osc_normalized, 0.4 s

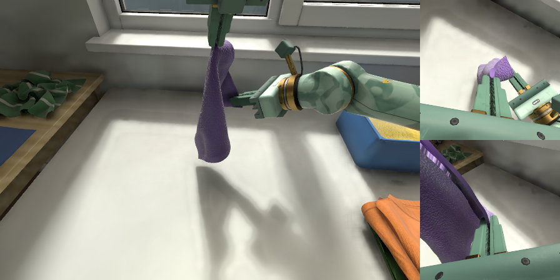R 647 -14 172, 43 77 -47, 87 -50 -1, 3. L 598 35 332, 38 16 -91, 27 -96 -6, 4. Base. Head 6 46. Camera 228 8 461, 69 7 -72, 10 -99 0

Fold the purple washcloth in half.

[-0.007, -0.008, 0.002, -0.013, 0.001, 0.014, 1.00, 0.000, 0.001, 0.000, 0.000, 0.002, -0.042, 0.89, 0.000, 0.000, 0.000, 0.000, 0.000]
